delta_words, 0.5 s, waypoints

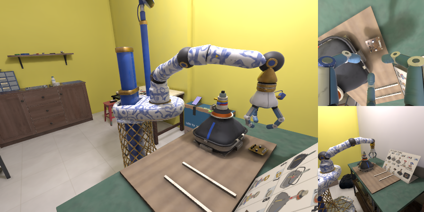R 392 300 554, -1 100 1, -25 1 -97, 51, tips 0 -33 134, 29 17 135, -29 17 135. Base. Camera 435, -2 32 95, 100 6 0

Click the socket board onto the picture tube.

R right 10 down 73 near 11 tipnear 1 cw 9 open 1t500499500i501501500m500501500 B500500500
